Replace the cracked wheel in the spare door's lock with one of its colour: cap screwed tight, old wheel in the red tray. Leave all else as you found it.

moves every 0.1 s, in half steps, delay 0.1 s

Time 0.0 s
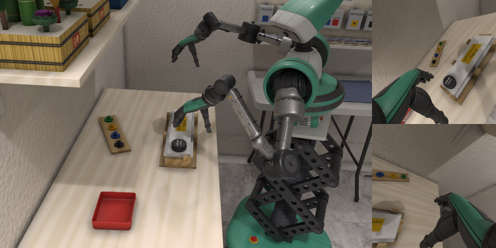C531 R509648639499600500409499541096t515488623i521606624m504606625r487607622l472604602e586626689 L518667533501600500591500458096t515512623i521394624m504394625r487393622l472396602e590679494

hold
B501502504
B503509514
B505518528
B508527542
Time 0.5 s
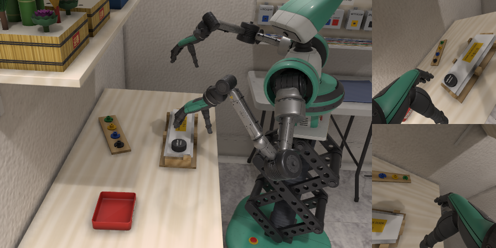C531 R507647635499600499408499539096t515488623i521606624m504606625r487607622l472604602e584626687 L519667529500600500592500461096t515512623i521394624m504394625r487393622l472396602e591679492

B510534554
B512541564
R499500497 B512545571
B512548575
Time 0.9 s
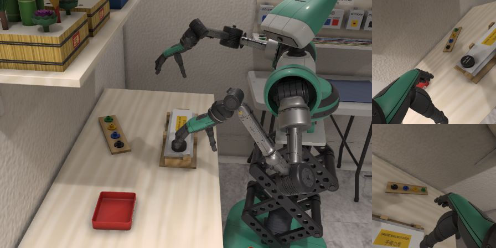C531 R492648600499600499403500523096t515488623i521606624m504606625r487607622l472604602e562626667 L521667498501600500597499476096t515512623i521394624m504394625r487393622l472396602e598679475

B512549577
B513548576
L503498499 B512545572
B511541564
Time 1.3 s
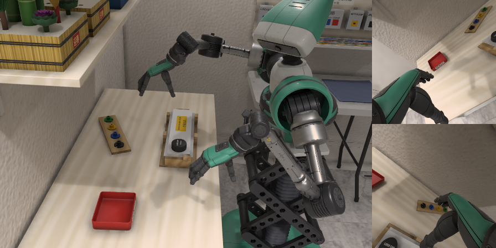C531 R482648550500600500400500501096t515488623i521606624m504606625r487607622l472604602e535626632 L533668457501600501600499498096t515512623i521394624m504394625r487393622l472396602e613679453

B510535555
B508527544
B506519531
B503510516
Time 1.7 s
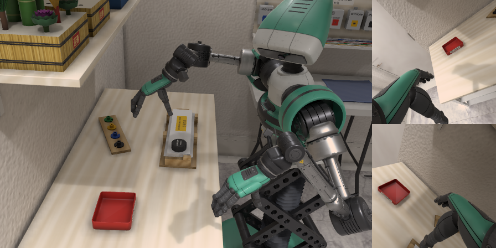C531 R482648516500600500401500486096t515488623i521606624m504606625r487607622l472604602e521626603 L546668432500600501599499513096t515512623i521394624m504394625r487393622l472396602e627679439

hold
hold
hold
hold
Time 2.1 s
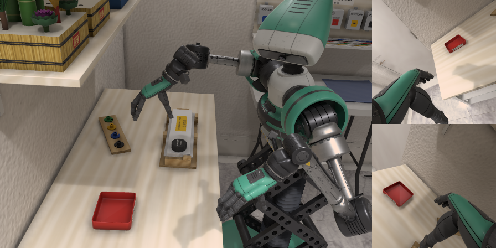C531 R482647514500600499401499485096t515488623i521606624m504606625r487607622l472604602e519626598 L548667430500600500599500515096t515512623i521394624m504394625r487393622l472396602e630679437

hold
hold
Lr500502501
Li501500500m501500500r500525500l501510505
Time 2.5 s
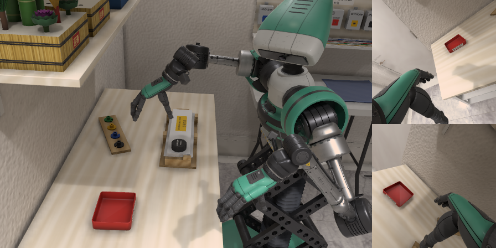C531 R482648513500600500401500485096t515488623i521606624m504606625r487607622l472604602e519626597 L548668430500600500599499515096t515512623i521394624m504394625r487393622l472396602e630679436

Li502500500m502500500r501555484l504540505
Lr502561458l507563484
Li502500500r502540445l506553458
Lr501514460l503526456
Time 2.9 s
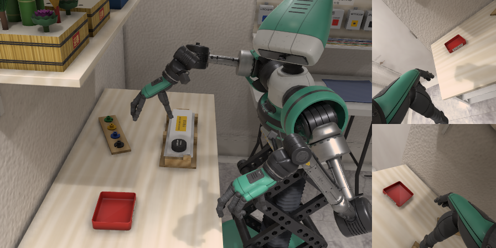C531 R482648513500600499401500485096t515488623i521606624m504606625r487607622l472604602e519626597 L548667430500600500599500515096t515512623i523394624m506394625r489459584l478457590e630679437

Ll501504471
Lr501500496
hold
R500500500498500499500 Ll500500498
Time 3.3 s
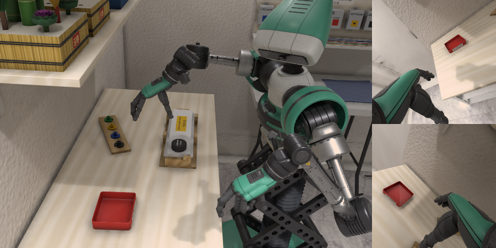C531 R482648513500600499401499485096t515488623i521606624m504606625r487607622l472604602e519626597 L548667430500600500599500515096t515512623i524395624m506394625r490460567l479461561e630679437

R503504499496502495500
R505510499490504489500e499506509
R505514499486504484500e500506516
R508518498480506479500e499510521
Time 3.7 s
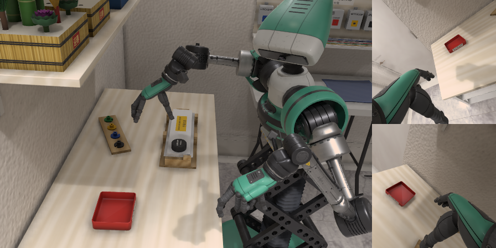C531 R483649512505600494401504486096t515488623i521606624m504606625r487607622l472604602e519627598 L548667430500600500599500515096t515512623i524395624m506394625r490460567l478461560e630679437

R511520497474510473500e499514525
R515520495470512468500e498518529
R518518494466516463500e500520535
R520516494463520457500e502522539
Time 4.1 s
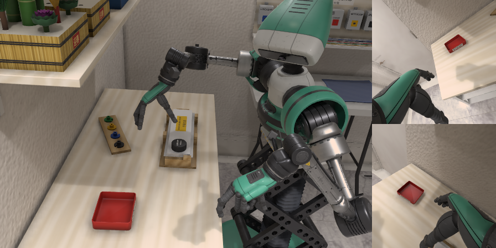C531 R486653511523594475403521491096t515488623i521606624m504606625r487607622l472604602e519629603 L548668430500600500599499515096t515512623i524395624m506394625r490460567l478461560e630679437

R519508495457524451500e505524543
R520502498454528444500e505528545
R516492500452532436500e508528549
R511482502451538430500e511528551
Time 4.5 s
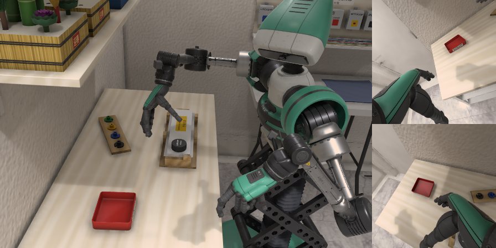C531 R491654508546567442416554496096t515488623i521606624m504606625r487607622l472604602e520634612 L548668430500600500599500515096t515512623i524395624m506394625r490460567l478461560e630679437

R505466503450542425500e514528553
R500452504449542418500e516528550
R493436503448542412500e516526543
R484418500445540410500e514520534
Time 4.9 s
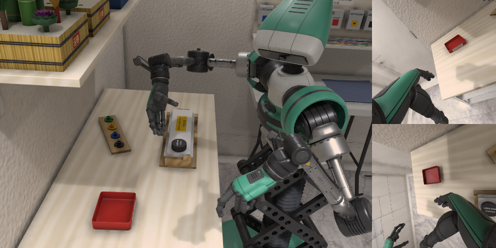C531 R492644508546512412455588488096t515488623i521606624m504606625r487607622l472604602e522640622 L548667430500600500599500515096t515512623i524395624m506394625r490460567l478461560e630679437

R479406496442536406500e510518525
R470396496443532402500e508516514
R457394502445528398500e505514508
R442400511446526392500e504512505
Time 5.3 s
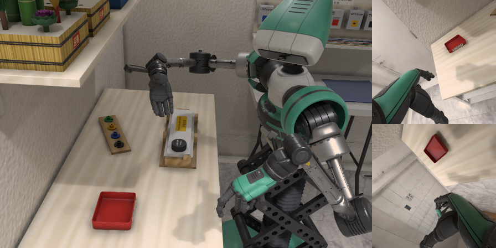C531 R485621507508453412512588454096t515488623i521606624m504606625r487607622l472604602e525644628 L548667430500600500599500515096t515512623i524395624m506394625r490460567l478461560e630679437

R428418522448524386500e503514502
R416438531448522382500e503514502
R409464538451518381500e503514502
R407490542453516378500e503514502
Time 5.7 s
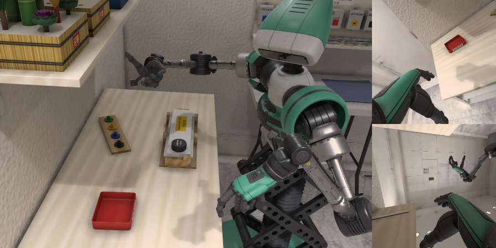C531 R467605514447442438554533423096t515488623i521606624m504606625r487607622l472604602e526646629 L548667430500600500599500515096t515512623i524395624m506394625r490460567l478461560e630679437

R408514543454514376500e503514502
R416540542457512375500
R422556551458516376500
R431562568465524385500e508506517
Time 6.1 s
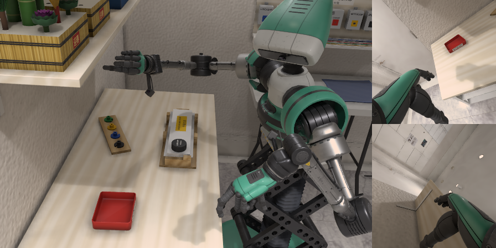C531 R447612524409492458541457419096t515488623i521606624m504606625r487607622l472604602e526648630 L548668430500600500599500515096t515512623i524395624m506394625r490460567l478461560e630679437

R444560585478532402500e512502523
R458552601488536420500
R471542616495540431500
R483540628498540438500
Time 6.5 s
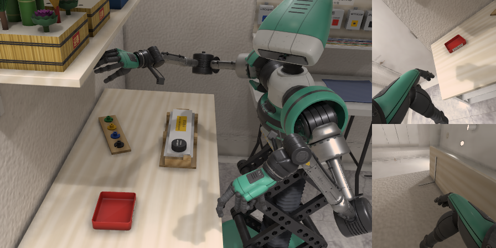C531 R436627544415548477483434427096t515488623i521606624m504606625r487607622l472604602e529648635 L548667430500600500599500515096t515512623i524395624m506394625r490460567l478461560e630679436

R494538637496540441500e524492541
R504544643495542443500e529502541
R518546644493540442500e532500543
R529542641493538446500e535500542
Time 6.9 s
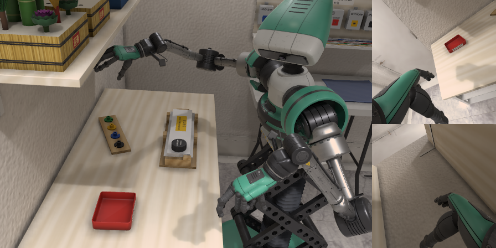C531 R437637574439579496437448441096t515488623i521606624m504606625r487607622l472604602e534646644 L548667430500600500599500515096t515512623i524395624m506394625r490460567l478461560e630679437

R538534633492536451500e534500540
R546530621493532454500e535498538
R550524606494530456500e532496531
R552516592497526463500e530494528
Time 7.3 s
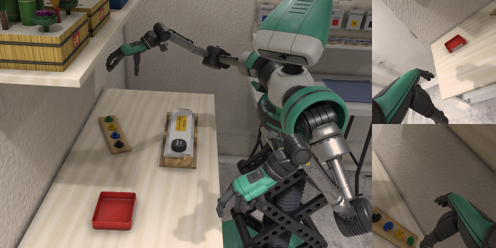C531 R448645601470595501411472463096t515488623i521606624m504606625r487607622l472604602e542646652 L548667430500600500599499515096t515512623i524395624m506394625r490460567l478461560e630679436

R551512578498522468500e526496523
R546508563498518473500e522498518
R540504550497514477500e520494517
R534502540499512483500e516496512
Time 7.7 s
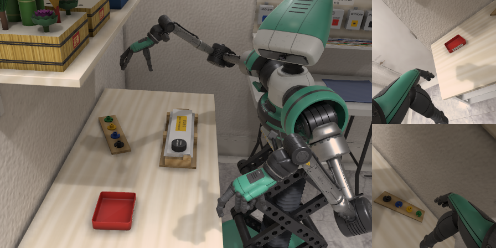C531 R459647616491600500403491479096t515488623i521606624m504606625r487607622l472604602e548645658 L548667430500600500599500515096t515512623i524395624m506394625r490460567l478461560e630679437

R526502530499508486500
R518498520501506491500
R510500511
hold
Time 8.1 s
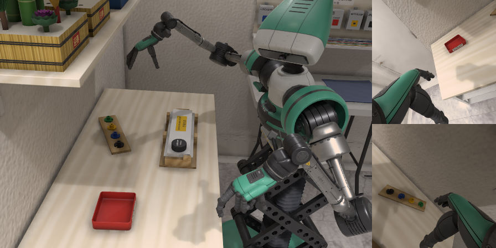C531 R465648621499600500401499484096t515488623i521606624m504606625r487607622l472604602e551644660 L548667430500600500599500515096t515512623i524395624m506394625r490460567l478461560e630679437

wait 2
L499500502
R500500500498500499500 L498504503503504499500
L493510508505508499500e489510503
L487516511507514500500e482516506
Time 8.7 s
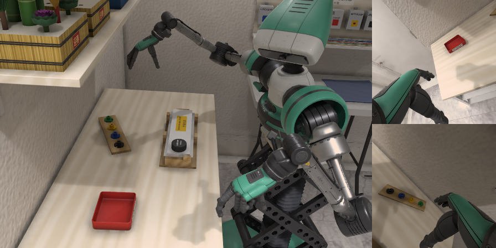C531 R465648621500600500401500484096t515488623i521606624m504606625r487607622l472604602e552644660 L548668430501600501599499514096t515512623i524395624m506394625r490460567l478461560e630679437

L481522516508520498500e477518507
L477528523511524497500e473520509
L472532530514530499500e468524511
L464536539516538500500e461528514
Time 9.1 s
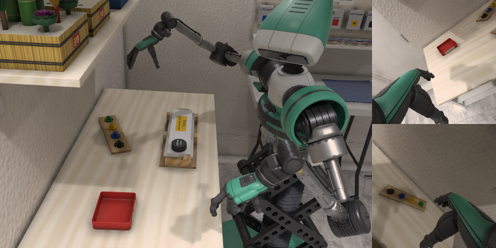C531 R465648621500600500401500484096t515488623i521606624m504606625r487607622l472604602e551644660 L544673435503600508600497498096t515512623i524395624m506394625r490460567l478461560e624684439

L458536549517544503500e452528518
L452534560518550504500e444528520
R500500500 L447534571519554507500e437526523
L440530583519560511500e429524525
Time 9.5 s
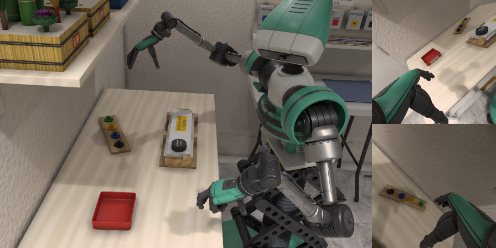C531 R465648621500600500401500484096t515488623i521606624m504606625r487607622l472604602e551644660 L535681446506598520594501465096t515512623i524395624m506394625r490460567l478461560e612689443

L436522597517566515500e422520528
L436516609517572518500e414516530
L436508620517574522500e410508532
L440500630518578525500e405502536
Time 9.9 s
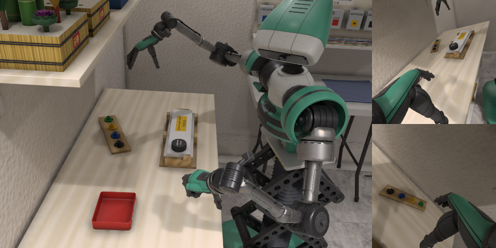C531 R465648621500600500401500484096t515488623i521606624m504606625r487607622l472604602e551644660 L524685465508596527570514430096t515512623i524395624m506394625r490460567l478461560e599692447

L446490638516580528500e402492538
L455486643513582529500e401482540
L464482644512582531500e402472541
L474478643509582531500e404462542
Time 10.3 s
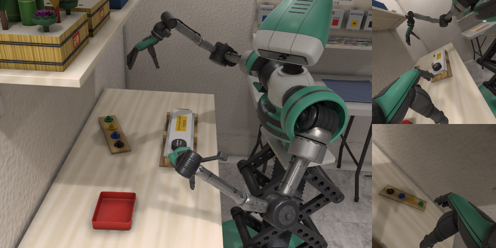C531 R465648621500600500401500484096t515488623i521606624m504606625r487607622l472604602e551644660 L513684493509594533516531406096t515512623i524395624m506394625r490460567l478461560e579690455

L483478639509582531500e407454544
L494480632506580529500e414446546
L502484620502576527500e421440545
L507488607500572523500e428434545
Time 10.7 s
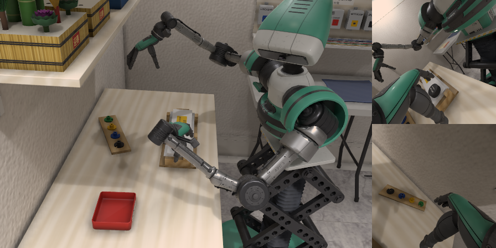C531 R465648621500600500401500484096t515488623i521606624m504606625r487607622l472604602e551644660 L509680522509594533454533418096t515512623i524395624m506394625r490460567l478461560e559681464

L511494593498568522500e435430545
L510500579495564520500e443428543
L509504562492558516500e453426542
L504508547492552514500e462428540
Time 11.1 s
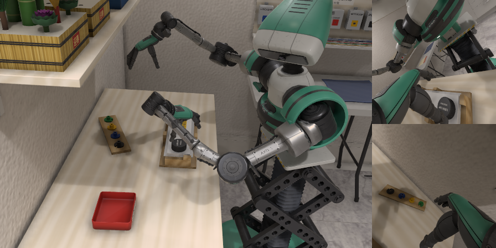C531 R465648621500600500401500484096t515488623i521606624m504606625r487607622l472604602e551644660 L512679542509596526415521451096t515512623i524395624m506394625r490460567l478461560e545666474

L501508533490546513500e468428537
L496508521488540512500e475434537
L493506512487534511500e482438534
L490504505487528511500e486442531
